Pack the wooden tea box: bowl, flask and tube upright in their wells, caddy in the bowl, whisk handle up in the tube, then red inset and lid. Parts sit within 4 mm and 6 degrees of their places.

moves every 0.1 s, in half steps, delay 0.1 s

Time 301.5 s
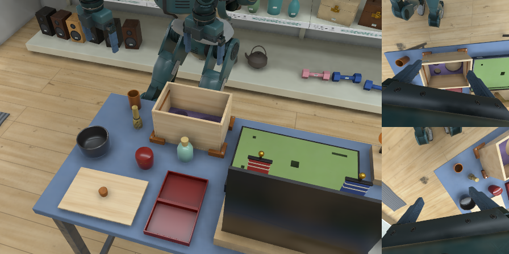C547 R427659493501600500581500442110e395617560 L509663480500600500581500442110e582606497

hold
B502502503
B507508511
B513515522
B519522531
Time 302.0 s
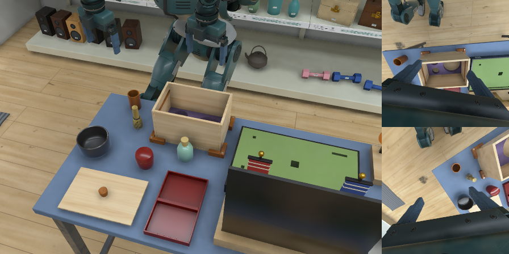C547 R430659489501600500583499444110e396617556 L512663478500600499583500444110e584606497

B523527539
B526531544
B527533547
B527533546
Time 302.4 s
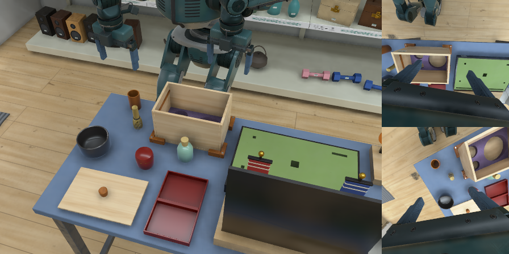C547 R451659462501600500590500456110e408617522 L533663463500600500590500456110e603606492

B526531544
B522527538
B518521531
B512514521
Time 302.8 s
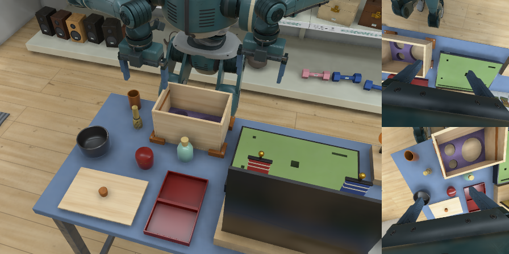C547 R471659442500600501594500467110e421617497 L553663453500600500595500467110e618606490

B506507511
hold
hold
hold
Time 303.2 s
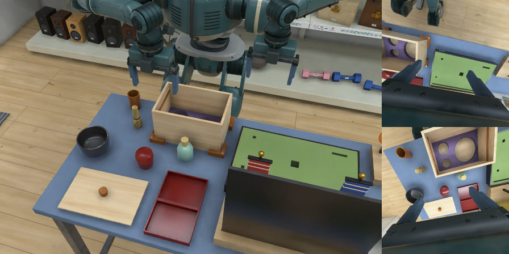C547 R474659439501600501595500469110e423617493 L556663452500600500595500469110e621606490

hold
R498502500500500500460 L500500502
R484510501500500500460 L503500516
R466520500500500500460 L506500530
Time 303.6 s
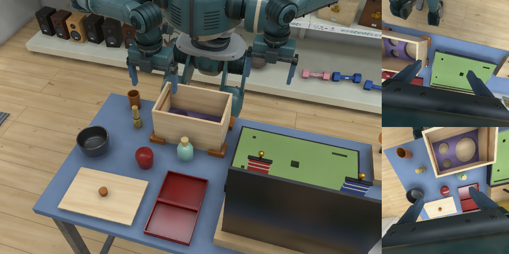C547 R473660439501600500595500469100e422618494 L556663453500600500595500469110e621606491

R444532500500500500460 L509500543
R426544501500498500460 L512500551
R416550502500498500460 L509500543
R414550502500500500463 L506500530
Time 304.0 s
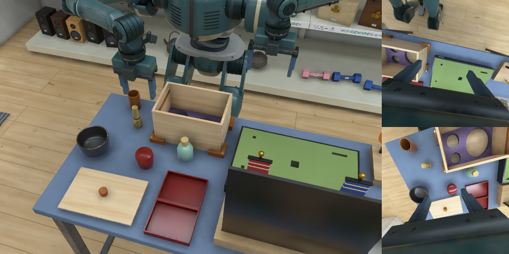C547 R460667439501600500595500470069e414621496 L558663462500600499595500469110e626610494

R414550502 L503500514
R414550502
R412550500500498500500
R412550500
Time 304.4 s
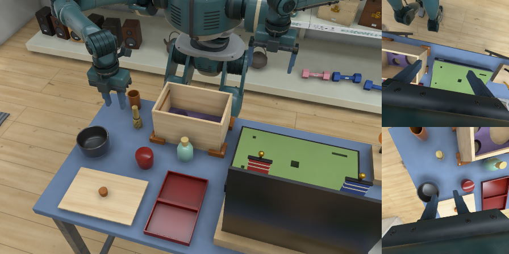C547 R438680440501600500595499470036e400630505 L559663465500600499595500469110e627613496

R414550502e468522526
R414550502500500502500e472520526
R414550502e474522526
R416548500500498500500
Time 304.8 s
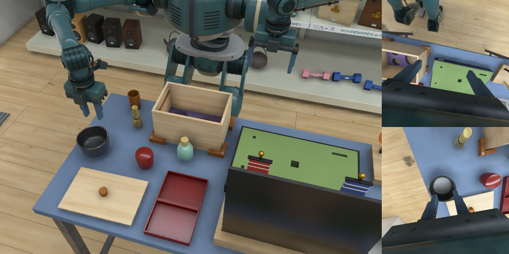C547 R419691440501600500595499470036e393635511 L559663464500600499595500469110e627613496

R428548501
R444548502
R468540500
R488530499
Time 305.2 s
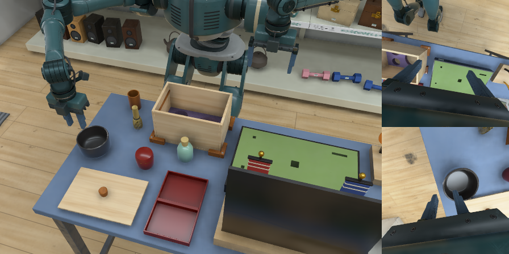C547 R406701440501600500596499471036e391640514 L559663464500600499595500469110e627612496

R500516500
hold
hold
hold
R500514498
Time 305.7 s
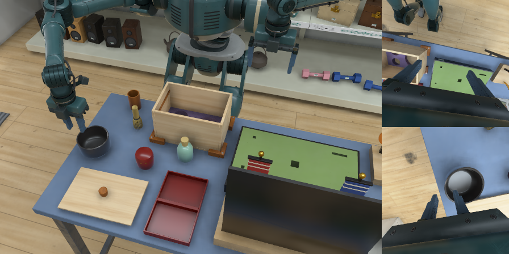C547 R406703440501600500596499471036e391641514 L559663464500600499595500469110e627612496

R502530498498500500500
R502540500
R500540500
R500534500
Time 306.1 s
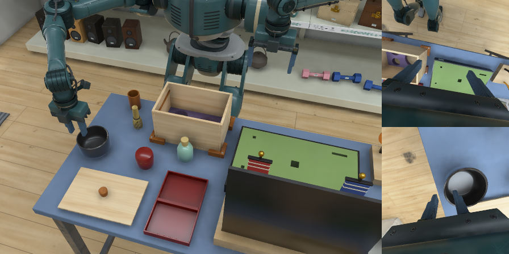C547 R406710440501600499596499470036e391645513 L559663464500600499595500469110e627612496

R500522500
R500510500
hold
hold
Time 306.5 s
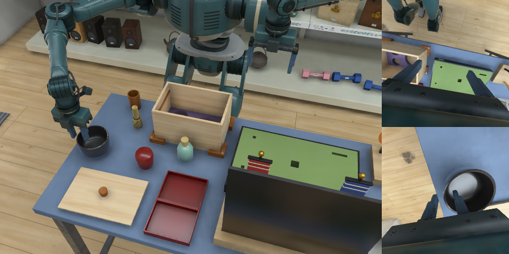C547 R406714440501600499596499471036e391646513 L559663464500600499595500469110e627612496

R500500500500500500464
hold
hold
hold
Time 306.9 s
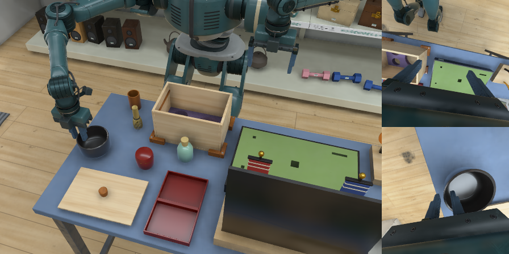C547 R406714440501600499596499471016e391646513 L559663464500600499595500469110e627612496

hold
hold
hold
hold
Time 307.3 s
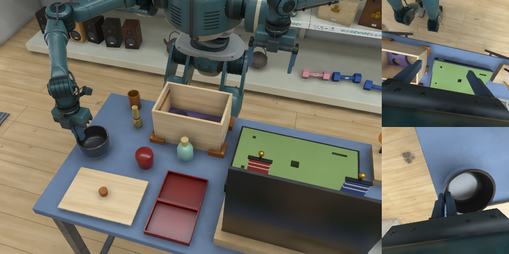C547 R406714440501600499596499471005e391646513 L559663464500600499595500469110e627612496

R500498500
R500482500
R500460500
R502428498
R504406500
